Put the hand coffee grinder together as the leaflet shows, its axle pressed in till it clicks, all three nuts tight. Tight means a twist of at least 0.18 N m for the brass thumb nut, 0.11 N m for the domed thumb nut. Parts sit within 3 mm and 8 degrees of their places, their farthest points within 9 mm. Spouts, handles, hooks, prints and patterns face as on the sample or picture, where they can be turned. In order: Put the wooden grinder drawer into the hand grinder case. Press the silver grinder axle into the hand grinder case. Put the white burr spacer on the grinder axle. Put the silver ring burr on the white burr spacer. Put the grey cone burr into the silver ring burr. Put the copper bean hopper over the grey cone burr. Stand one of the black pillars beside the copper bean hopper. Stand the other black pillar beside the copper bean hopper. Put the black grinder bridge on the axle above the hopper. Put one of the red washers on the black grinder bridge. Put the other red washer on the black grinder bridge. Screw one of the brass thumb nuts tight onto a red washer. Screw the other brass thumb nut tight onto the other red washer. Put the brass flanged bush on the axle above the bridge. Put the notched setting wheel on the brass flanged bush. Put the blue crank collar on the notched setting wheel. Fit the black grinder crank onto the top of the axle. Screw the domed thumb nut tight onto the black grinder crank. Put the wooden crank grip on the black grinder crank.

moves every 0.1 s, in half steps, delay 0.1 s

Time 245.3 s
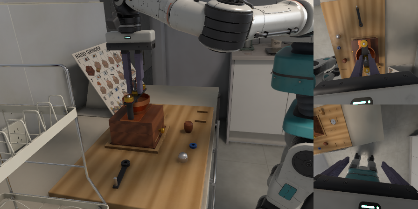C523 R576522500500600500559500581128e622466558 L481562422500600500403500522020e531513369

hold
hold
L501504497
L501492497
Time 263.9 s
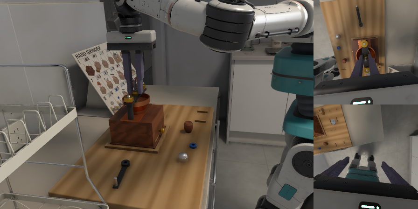C523 R576522500500600500559500581128e622466558 L481562422499600500403499522020e531513368

L500504500
L501504502
L503504501
L503504498
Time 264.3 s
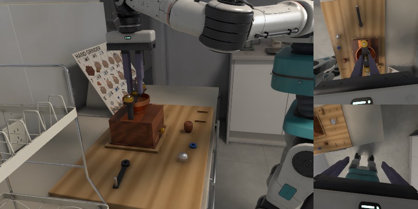C523 R576522500500600500559500581128e622466558 L481562422500600500402500522020e531513369

L500504500
L497504499
L497508499
L500512500
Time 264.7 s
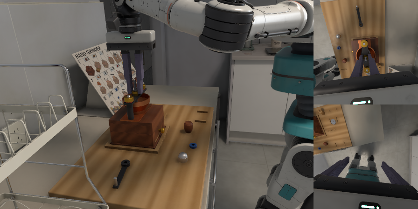C523 R576522500500600500559500581128e622466558 L481562422500600500403500522020e531513369

hold
hold
L500508496
L499506494
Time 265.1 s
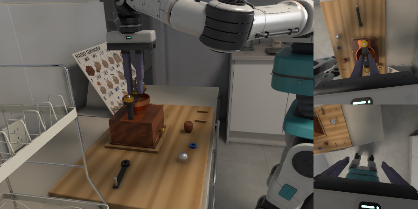C523 R576522500500600500559500581128e622466558 L481562422499600500403499522020e531513368

L499504494
hold
L499504498
L501504502
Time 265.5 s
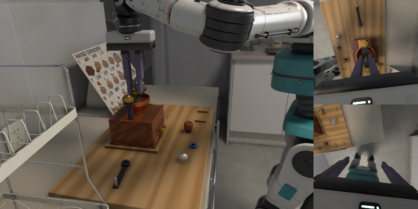C523 R576522500500600500559500581128e622466558 L481562422500600501403500523020e531513368

L502504503
L501504502
L502504499
L505504497
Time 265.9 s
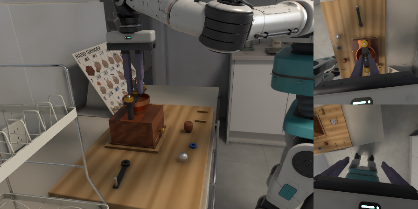C523 R576522500500600500559500581128e622466558 L481562422500600500402500522020e531513369

hold
hold
L499504498
L494504499
